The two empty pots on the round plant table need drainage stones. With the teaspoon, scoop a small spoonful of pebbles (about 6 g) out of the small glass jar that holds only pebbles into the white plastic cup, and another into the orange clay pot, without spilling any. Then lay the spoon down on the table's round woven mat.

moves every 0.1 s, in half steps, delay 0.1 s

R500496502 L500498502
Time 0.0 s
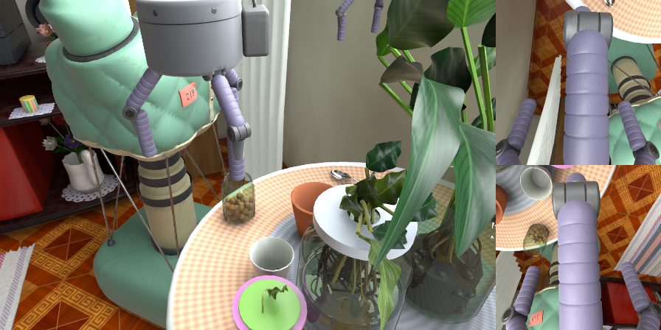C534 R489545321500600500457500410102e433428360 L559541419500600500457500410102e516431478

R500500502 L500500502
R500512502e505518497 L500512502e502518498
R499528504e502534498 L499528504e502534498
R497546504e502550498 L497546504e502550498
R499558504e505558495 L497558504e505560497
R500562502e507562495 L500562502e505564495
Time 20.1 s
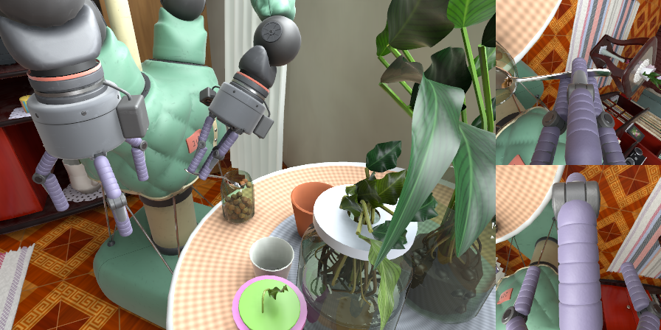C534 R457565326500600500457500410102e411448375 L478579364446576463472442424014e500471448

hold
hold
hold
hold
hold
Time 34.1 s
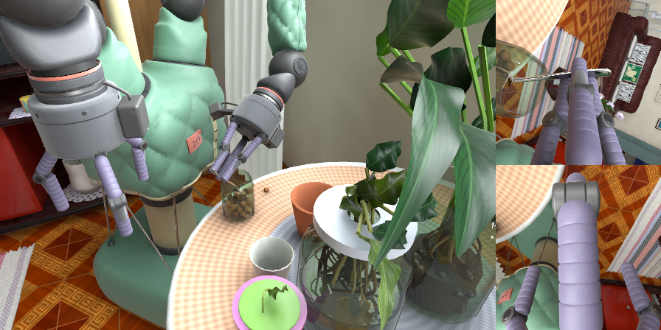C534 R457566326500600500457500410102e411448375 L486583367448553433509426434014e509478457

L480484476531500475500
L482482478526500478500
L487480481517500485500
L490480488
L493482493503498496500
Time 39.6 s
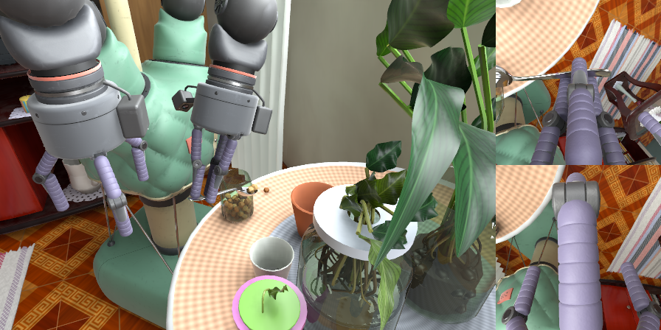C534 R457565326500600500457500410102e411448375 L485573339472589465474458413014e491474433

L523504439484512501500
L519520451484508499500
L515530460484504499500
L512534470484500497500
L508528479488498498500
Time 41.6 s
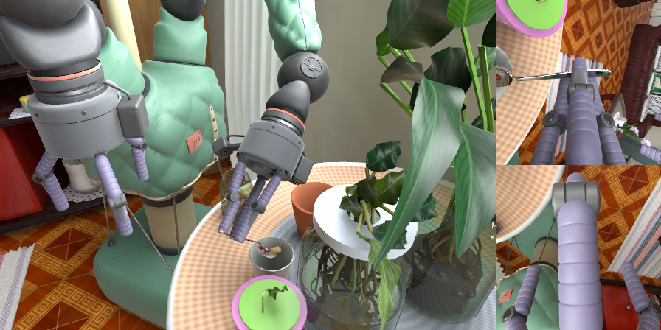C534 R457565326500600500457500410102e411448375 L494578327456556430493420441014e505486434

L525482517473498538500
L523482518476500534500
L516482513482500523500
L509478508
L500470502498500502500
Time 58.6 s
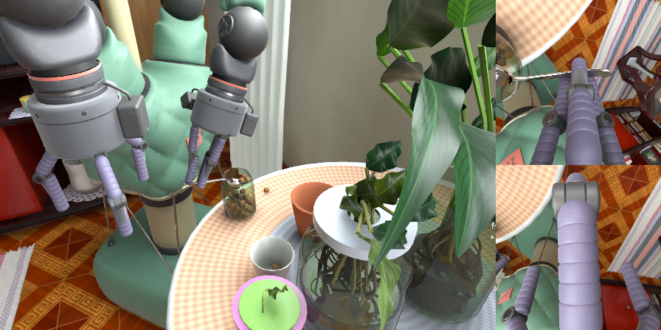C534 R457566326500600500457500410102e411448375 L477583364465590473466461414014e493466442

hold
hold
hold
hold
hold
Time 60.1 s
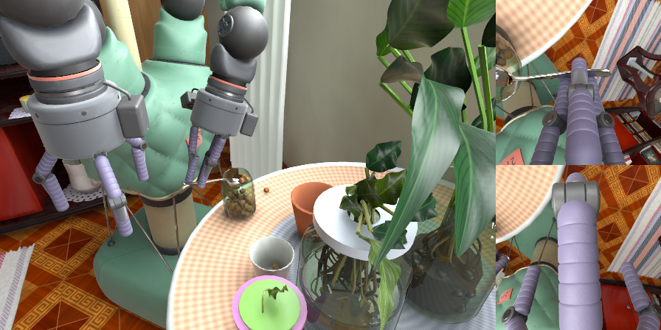C534 R457566326500600500457500410102e411448375 L477583364465590473466461414014e493466442

hold
hold
hold
hold
hold
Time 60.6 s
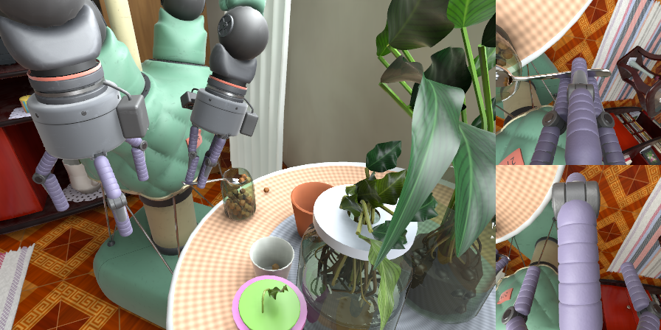C534 R457566326500600500457500410102e411448375 L477583364465590473466461414014e493466442

hold
hold
hold
hold
hold
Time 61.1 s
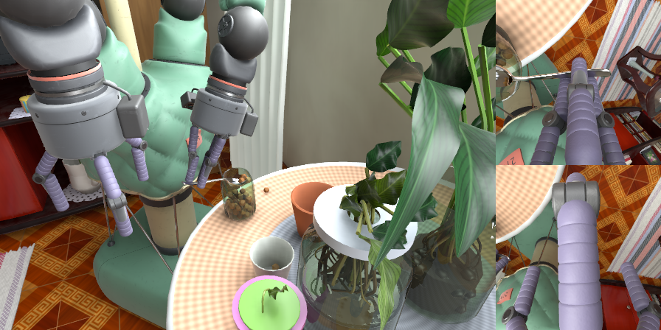C534 R457566326500600500457500410102e411448375 L477583364465590473466461414014e493466442

hold
hold
hold
hold
hold
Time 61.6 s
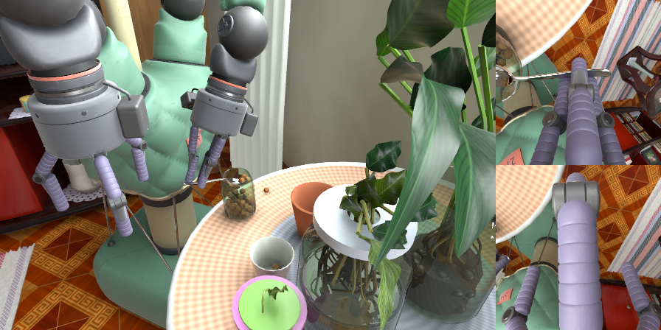C534 R457566326500600500457500410102e411448375 L477583364465590473466461414014e493466442

hold
hold
hold
hold
hold
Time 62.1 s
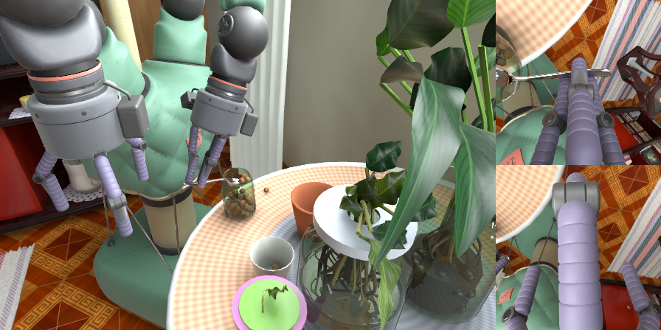C534 R457566326500600500457500410102e411448375 L477583364465590473466461414014e493466442

hold
hold
hold
hold
hold
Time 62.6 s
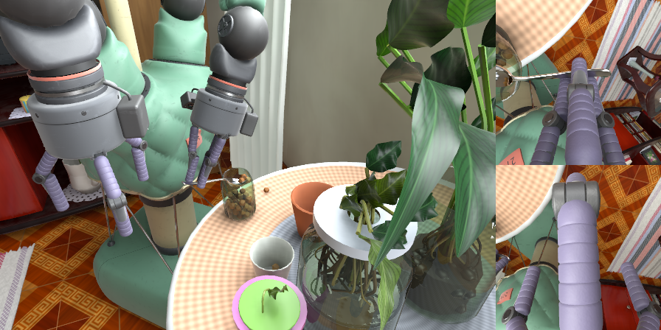C534 R457566326500600500457500410102e411448375 L477583364465590473466461414014e493466442

hold
hold
hold
hold
hold
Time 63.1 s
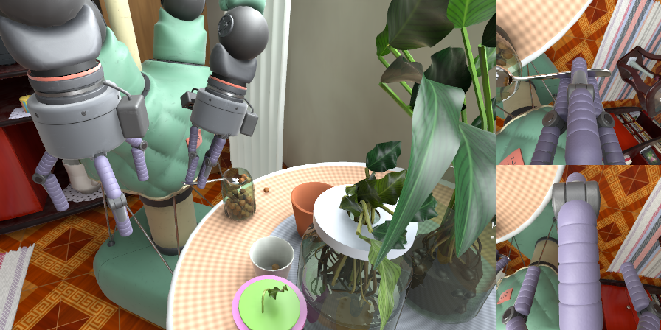C534 R457566326500600500457500410102e411448375 L477583364465590473466461414014e493466442

hold
hold
hold
hold
hold
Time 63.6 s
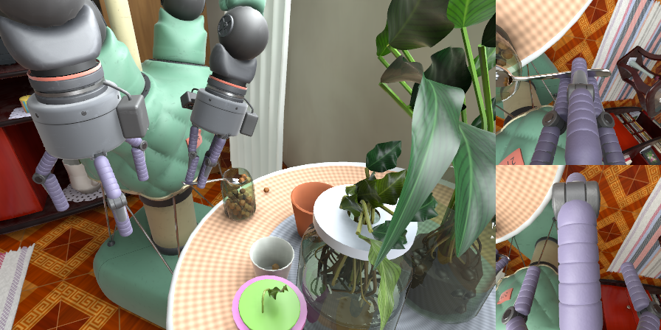C534 R457566326500600500457500410102e411448375 L477583364465590473466461414014e493466442

hold
hold
hold
hold
hold
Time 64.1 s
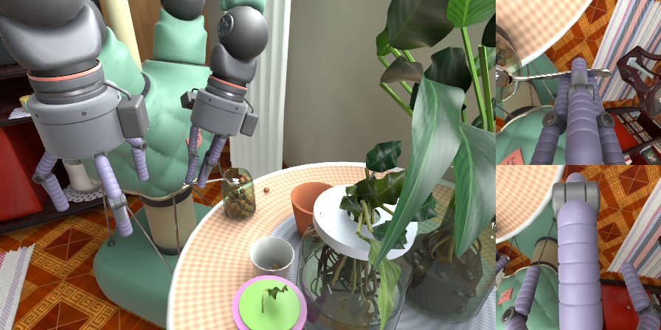C534 R457566326500600500457500410102e411448375 L477583364465590473466461414014e493466442

hold
L502490502495500507500
L503484505489500514500
L509476508482500523500
L513470508476498530500
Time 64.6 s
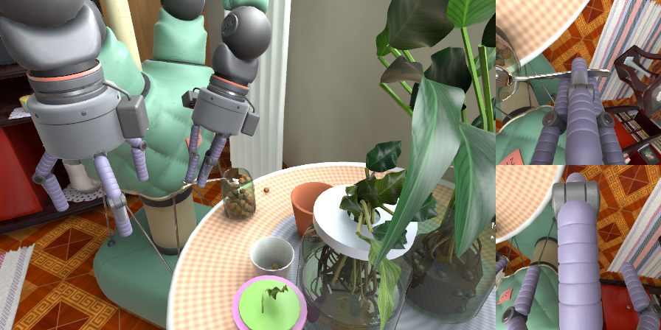C534 R457566326500600500457500410102e411448375 L477582364461587470468456416014e496466444

L517468509473498536500
L519468509471496537500
L520472512469496537500
L522474514469494537500
L521480516469494537500
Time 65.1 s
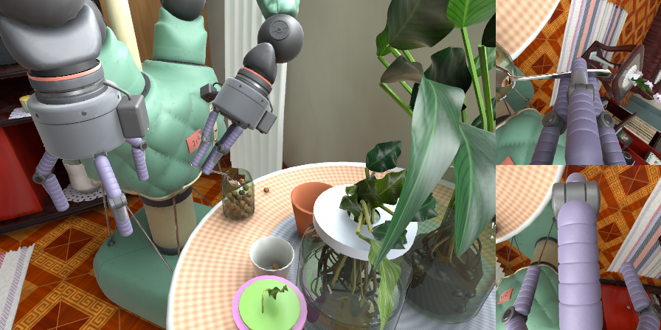C534 R457566326500600500457500410102e411448375 L481577366442567454484435426014e507470451

L523484516469494537500
L522494514470494533500
L518506513475494528500
L510518510482496519500
L505526507488498512500
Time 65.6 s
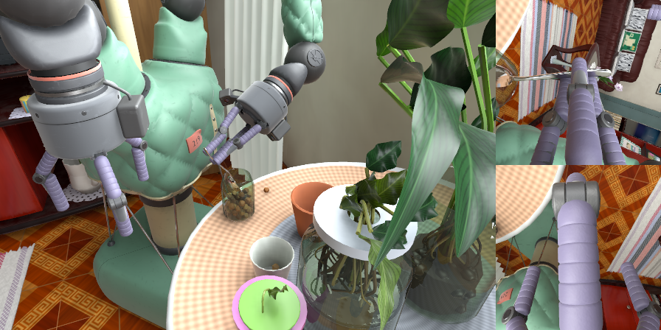C534 R457565326500600500457500410102e411448375 L485575369432542441503420440014e516478454

L505528507490500510500
L508526510488500512500
L510522510
L506518509497500504500
L501512504507500493500
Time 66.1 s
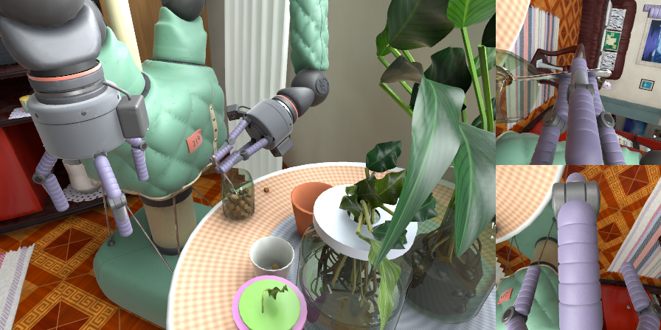C534 R457566326500600500457500410102e411448375 L487581370429531437511416447014e521487453

L498506502515500484500
L494502497520500477500
L492500497523500474500
L489498494524500470500
L485496491526500470500
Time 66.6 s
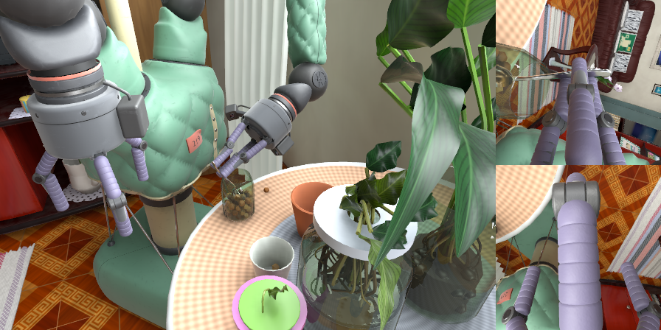C534 R457566326500600500457500410102e411448375 L487583370432544441503421439014e518483453

L482492487528500468500
L479488484528500467500
L477486482526500466500
L475484479524500470500
L477484482518500477500
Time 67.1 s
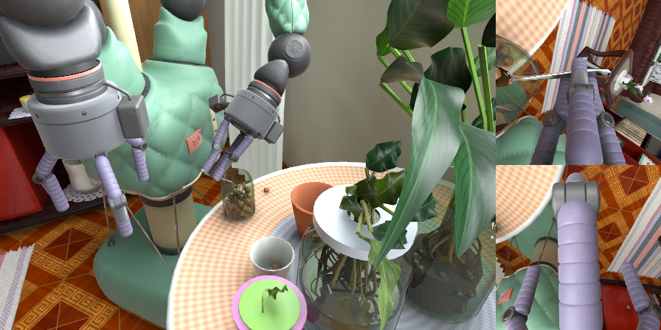C534 R457566326500600500457500410102e411448375 L483582367445568452486436425014e507472450

L482486485515500482500
L485496491518500479500
L487504494523500474500
L489510494523500472500
L493508493521498475500
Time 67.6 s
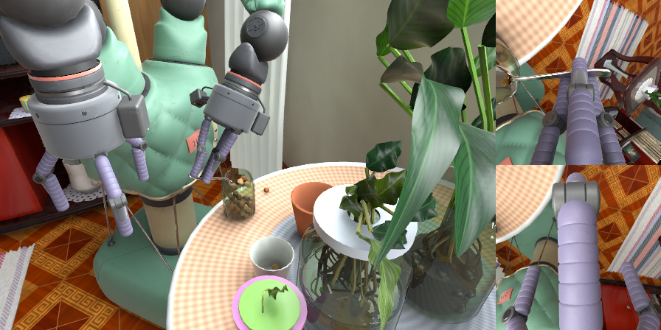C534 R457566326500600500457500410102e411448375 L479581364458583463476450416014e498467446

L496506497513498484500
hold
L500498502
hold
hold
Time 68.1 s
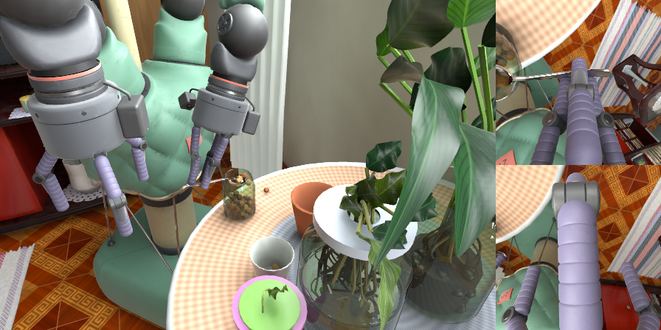C534 R457565326500600500457500410102e411448375 L478583363467590471472461412014e493466442

hold
hold
hold
hold
hold
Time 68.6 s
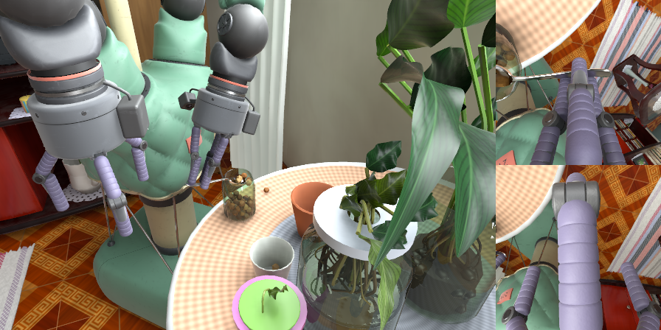C534 R457566326500600500457500410102e411448375 L478583362467590471472461412014e493466442

hold
hold
hold
hold
hold
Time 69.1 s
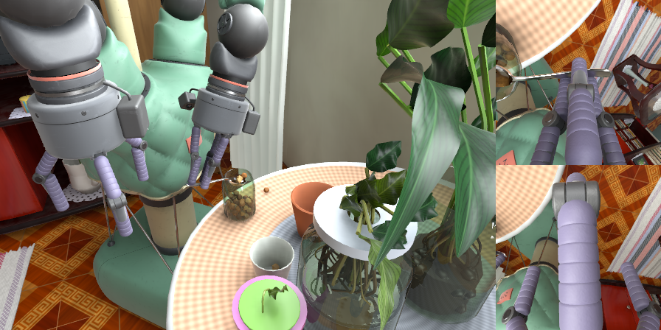C534 R457566326500600500457500410102e411448375 L478583362467590471472461412014e493466442

hold
hold
hold
hold
hold
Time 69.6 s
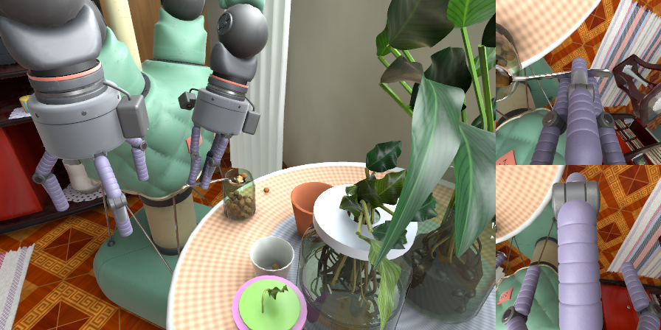C534 R457566326500600500457500410102e411448375 L478583362467590471472461412014e493466442

hold
hold
hold
hold
hold
